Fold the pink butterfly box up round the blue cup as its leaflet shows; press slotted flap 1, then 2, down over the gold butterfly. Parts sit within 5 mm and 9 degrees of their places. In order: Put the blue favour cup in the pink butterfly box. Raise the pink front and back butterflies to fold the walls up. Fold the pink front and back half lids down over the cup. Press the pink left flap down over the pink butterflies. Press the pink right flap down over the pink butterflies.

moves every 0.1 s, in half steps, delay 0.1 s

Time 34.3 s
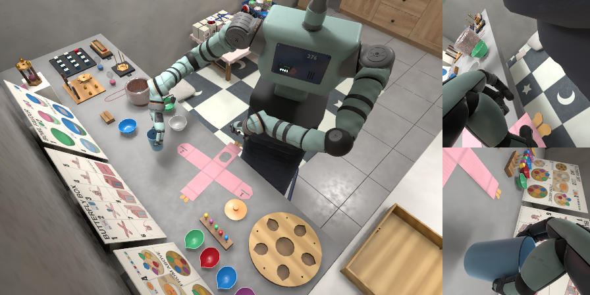C554 R441715417460590485535500406049t512509604i518571605m504571605e470693516 L525735438500600500576500435027t513488590i513433591m505463562e594666384

R600504474m500495499e506528441
R600504474t501516498i499490499m500494499e508530433
R599504476t501517498i499489499e513532425
R599504476e518536416
R599504476e523538407
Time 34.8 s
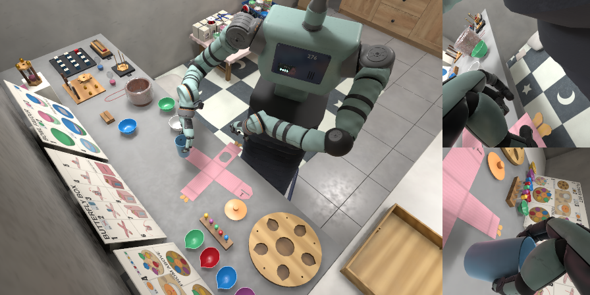C554 R470715410460590485535500406049t512509604i518571605m504571605e476701512 L525735438500600500576500435027t513488590i513433591m505463562e594666384

R599508476
R594514478
R575528481
R547546490
R524554498
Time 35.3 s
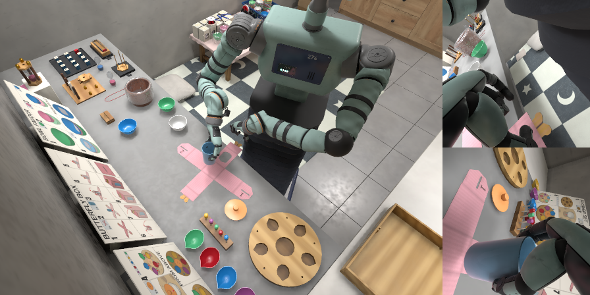C554 R495718403460590485535500406049t512509604i517571605m504571605e486709501 L525735438500600501576500435027t513488590i513433591m505463562e593666384

R508552502
R498538503
R495520504
hold
hold
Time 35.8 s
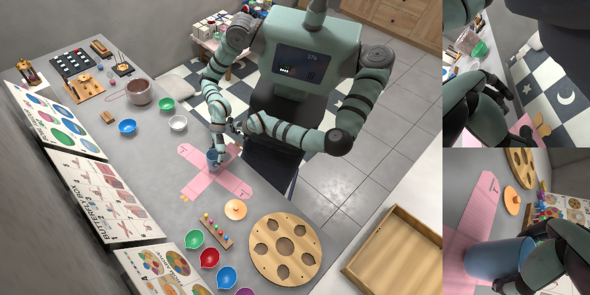C554 R497727402461591485536500407049t512509604i517571605m504571605e489710503 L525735438500600500576500435027t513488590i513433591m505463562e593666384

hold
hold
hold
R494504506
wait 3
R497514501
